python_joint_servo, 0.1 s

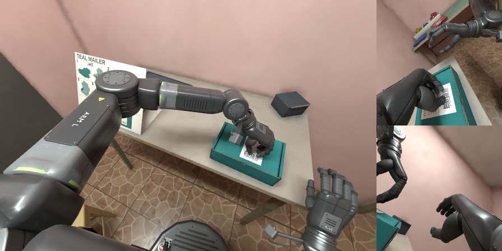R joints -19 59 -38 132 86 80 -68, 345 -301 931, 94 -24 -25, 24 -6 97, 41, tips 15 19 124, 21 75 125, 4 75 125, -13 76 122, -28 77 109. L joints 90 11 -98 88 101 -42 -22, 415 -142 897, 0 -7 -100, 4 100 -7, 11, tips 15 -34 124, 21 -60 125, 4 -60 125, -13 -60 122, -27 -62 109. Torso joints 273. Base. Head 14 46. Camera 96 17 1360, 63 17 -75, 24 -97 -2
right.servo_j([-0.339, 1.031, -0.666, 2.298, 1.503, 1.391, -1.181])
right.gripper.move(0.041)
right.move_thumb(0.015, 0.019, 0.124)
right.move_index(0.021, 0.075, 0.125)
right.move_middle(0.004, 0.075, 0.125)
right.move_ring(-0.013, 0.076, 0.122)
right.move_little(-0.028, 0.077, 0.109)
left.servo_j([1.575, 0.187, -1.712, 1.538, 1.770, -0.731, -0.380])
left.gripper.move(0.011)
left.move_thumb(0.015, -0.034, 0.124)
left.move_index(0.021, -0.060, 0.125)
left.move_middle(0.004, -0.060, 0.125)
left.move_ring(-0.013, -0.060, 0.122)
left.move_little(-0.027, -0.062, 0.109)
torso.move(0.273)
base.move(0.000, 0.000, 0.000)
head.move(0.244, 0.801)

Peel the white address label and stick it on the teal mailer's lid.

right.servo_j([-0.338, 1.027, -0.665, 2.292, 1.505, 1.393, -1.180])
right.gripper.move(0.042)
left.servo_j([1.553, 0.180, -1.739, 1.529, 1.760, -0.703, -0.388])
left.move_middle(0.004, -0.059, 0.125)
left.move_little(-0.027, -0.063, 0.109)
head.move(0.243, 0.798)
